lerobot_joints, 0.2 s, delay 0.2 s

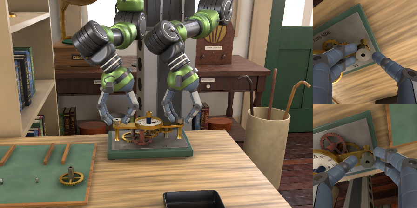R joints 34 -5 101 40 -100 86, 403 -353 97, 0 0 -100, -40 -92 0, 26, tips 0 -21 145, 12 23 147, -12 22 146. L joints -55 27 59 -39 -93 -79, 445 -176 97, 0 -1 -100, 70 71 -1, 25, tips 0 21 145, 12 -21 146, -12 -21 147. Torso joints 817. Base. Camera 1265 -559 441, -89 33 -32, 34 94 2
{"right_j1.pos": 33.6, "right_j2.pos": -4.9, "right_j3.pos": 100.6, "right_j4.pos": 39.9, "right_j5.pos": -100.5, "right_j6.pos": 85.8, "right_grip.pos": 21, "right_thumb_x.pos": 0.0, "right_thumb_y.pos": -20.9, "right_thumb_z.pos": 145.0, "right_index_x.pos": 11.5, "right_index_y.pos": 22.6, "right_index_z.pos": 147.1, "right_middle_x.pos": -11.5, "right_middle_y.pos": 22.4, "right_middle_z.pos": 146.5, "left_j1.pos": -54.7, "left_j2.pos": 26.9, "left_j3.pos": 58.8, "left_j4.pos": -38.9, "left_j5.pos": -92.8, "left_j6.pos": -79.2, "left_grip.pos": 20, "left_thumb_x.pos": 0.0, "left_thumb_y.pos": 21.1, "left_thumb_z.pos": 145.0, "left_index_x.pos": 11.5, "left_index_y.pos": -21.0, "left_index_z.pos": 146.3, "left_middle_x.pos": -11.5, "left_middle_y.pos": -21.4, "left_middle_z.pos": 146.9, "t1.pos": 817.0, "forward.pos": 0.0, "left.pos": 0.0, "turn_left.pos": 0.0}

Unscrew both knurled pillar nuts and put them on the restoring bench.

{"right_j1.pos": 28.9, "right_j2.pos": -14.5, "right_j3.pos": 109.3, "right_j4.pos": 23.6, "right_j5.pos": -62.0, "right_j6.pos": 141.3, "right_grip.pos": 16, "right_thumb_x.pos": 0.0, "right_thumb_y.pos": -17.9, "right_thumb_z.pos": 145.0, "right_index_x.pos": 11.5, "right_index_y.pos": 17.1, "right_index_z.pos": 146.1, "right_middle_x.pos": -11.5, "right_middle_y.pos": 18.0, "right_middle_z.pos": 146.6, "left_j1.pos": -51.9, "left_j2.pos": 15.5, "left_j3.pos": 75.8, "left_j4.pos": -25.9, "left_j5.pos": -59.7, "left_j6.pos": -137.2, "left_grip.pos": 16, "left_thumb_x.pos": 0.0, "left_thumb_y.pos": 18.1, "left_thumb_z.pos": 146.0, "left_index_x.pos": 11.5, "left_index_y.pos": -18.0, "left_index_z.pos": 147.2, "left_middle_x.pos": -11.5, "left_middle_y.pos": -16.5, "left_middle_z.pos": 147.0, "t1.pos": 817.0, "forward.pos": -0.2, "left.pos": 0.0, "turn_left.pos": 0.0}
